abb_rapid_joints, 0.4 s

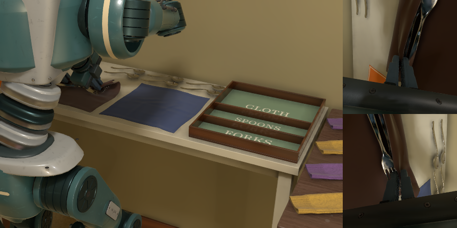R joints 74 4 -112 98 35 -87 27, 438 27 31, 61 -10 -79, 78 -13 62, 6. L joints 46 48 -79 117 20 -66 -22, 462 155 29, 60 -11 -79, -78 13 -61, 6. Torso joints 377. Base. Camera -948 -610 719, 85 24 -46, 28 -96 1
T_ROB_R: MoveAbsJ [74.3,3.7,-111.7,98.3,34.8,-86.9,27.4], vmax, fine, tool0;
T_ROB_R: g_MoveTo 6.2;
T_ROB_L: MoveAbsJ [46.0,48.1,-78.7,117.1,20.0,-65.7,-21.9], vmax, fine, tool0;
T_ROB_L: g_MoveTo 6.5;
Set_torso [376.7];
Set_base [0.0,0.0,0.0];

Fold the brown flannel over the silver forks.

T_ROB_R: MoveAbsJ [74.0,4.3,-111.2,97.3,35.3,-88.3,28.4], vmax, fine, tool0;
T_ROB_R: g_MoveTo 5.6;
T_ROB_L: MoveAbsJ [47.8,45.9,-79.0,113.9,22.4,-63.4,-25.8], vmax, fine, tool0;
T_ROB_L: g_MoveTo 5.8;
Set_base [-5.2,-13.6,3.3];
